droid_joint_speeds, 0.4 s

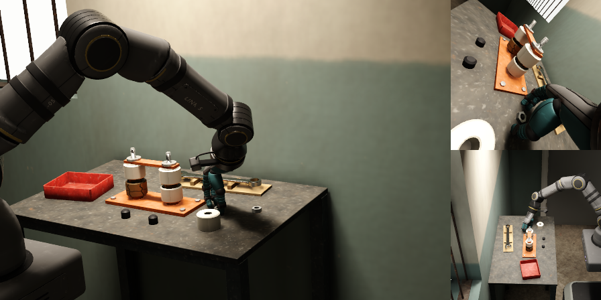R joints 44 45 19 89 33 46 -103, 514 -143 812, 0 -1 -100, 65 76 -1, 37, tips 13 16 104, 20 66 105, 5 65 105. Torso joints 493. Base. Camera -609 -860 1319, 82 50 -28, 51 -86 -6

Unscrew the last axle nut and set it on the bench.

[0.00, 0.00, 0.00, 0.00, 0.00, 0.00, 0.00, 0.70, 0.003, 0.023, -0.002, -0.002, -0.005, 0.000, 0.000, -0.002, -0.001, 0.000, 0.000, 0.000, 0.000]
